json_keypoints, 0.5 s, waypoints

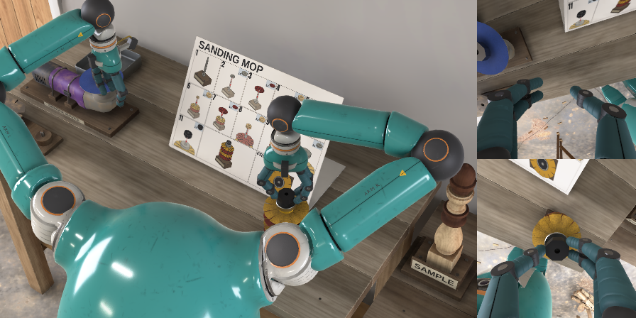R 320 -177 185, 1 -1 -100, 16 -99 1, 31, tips 0 -24 145, 12 23 147, -12 24 147. L 500 280 228, 0 0 -100, -64 -77 0, 42, tips 0 30 145, 12 -29 146, -12 -29 147. Base. Camera -793 -400 1468, 67 20 -72, 25 -97 -3
{"right": {"points": [318.5, -175.3, 304.7, 315.5, -151.6, 184.4, 323.7, -201.8, 185.1], "thumb": [0.0, -24.5, 145.1], "index": [11.5, 22.8, 146.6], "middle": [-11.5, 24.2, 146.9]}, "left": {"points": [500.5, 280.3, 347.7, 480.7, 256.7, 227.7, 520.2, 304.0, 227.7], "thumb": [0.0, 29.9, 145.3], "index": [11.5, -28.8, 146.5], "middle": [-11.5, -28.8, 146.6]}, "base": [0.0, 0.0, 0.000]}

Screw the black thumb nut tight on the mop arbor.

{"right": {"points": [319.0, -175.0, 304.7, 315.3, -145.8, 184.2, 323.9, -207.4, 185.1], "thumb": [0.0, -30.0, 145.1], "index": [11.5, 29.7, 146.6], "middle": [-11.5, 29.0, 147.0]}, "left": {"points": [500.6, 280.6, 347.6, 480.6, 256.7, 227.7, 520.5, 304.5, 227.6], "thumb": [0.0, 30.3, 145.3], "index": [11.5, -29.3, 146.4], "middle": [-11.5, -29.2, 146.5]}, "base": [0.0, 0.1, 0.000]}
